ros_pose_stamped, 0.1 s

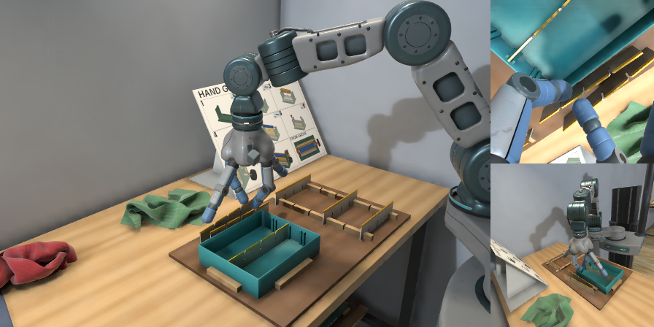R 567 2 97, 0 -2 -100, 99 -12 1, 8, tips 0 -14 157, 124 0 138, 0 14 157, -124 0 138. Camera 156 649 497, 50 -77 -38, -84 -54 -2
pose: {position: {x: 0.5671, y: 0.0018, z: 0.0966}, orientation: {x: 0.748, y: 0.664, z: -0.006, w: 0.010}}
gripper: {position: 0.0085}
thumb: {thumb_x: 0.0000, thumb_y: -0.0137, thumb_z: 0.1572}
index: {index_x: 0.1237, index_y: 0.0000, index_z: 0.1384}
middle: {middle_x: 0.0000, middle_y: 0.0138, middle_z: 0.1570}
ring: {ring_x: -0.1238, ring_y: 0.0000, ring_z: 0.1384}

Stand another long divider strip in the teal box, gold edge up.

pose: {position: {x: 0.5954, y: -0.0374, z: 0.0935}, orientation: {x: 0.739, y: 0.674, z: -0.010, w: 0.012}}
gripper: {position: 0.0084}
thumb: {thumb_x: 0.0000, thumb_y: -0.0145, thumb_z: 0.1574}
index: {index_x: 0.1242, index_y: 0.0000, index_z: 0.1384}
middle: {middle_x: 0.0000, middle_y: 0.0141, middle_z: 0.1567}
ring: {ring_x: -0.1242, ring_y: 0.0000, ring_z: 0.1384}
